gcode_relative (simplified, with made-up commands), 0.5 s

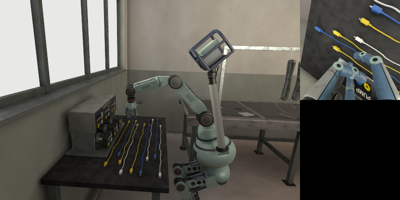R 571 -54 89, -1 -32 -95, 2 95 -32, 29, tips 0 29 103, 17 10 147, -17 10 147. Base. Camera 343 1421 599, 5 -97 -24, -100 -6 3

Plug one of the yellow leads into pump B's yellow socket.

G91 G1 X35.0 Y-45.1 Z-27.5 A-4.1 B-0.2 C-0.2 S28.3
